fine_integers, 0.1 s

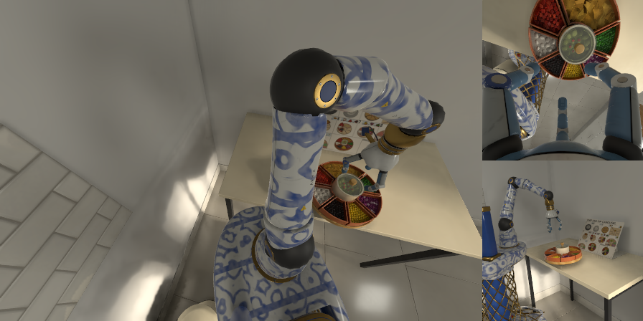R 191 -336 260, 1 -6 -100, -62 -78 4, 78, tips 0 -48 147, 40 23 147, -41 23 147. Base. Camera 9 132 775, 55 -16 -82, -27 -96 0
19147,-33612,26019,29180,-10122,399,7830,0,-4812,14653,4029,2328,14656,-4057,2330,14674,0,0,0

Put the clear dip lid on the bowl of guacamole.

18954,-33254,26347,29243,-10161,217,8997,0,-5303,14668,4588,2683,14662,-4603,2662,14680,-7,-9,1
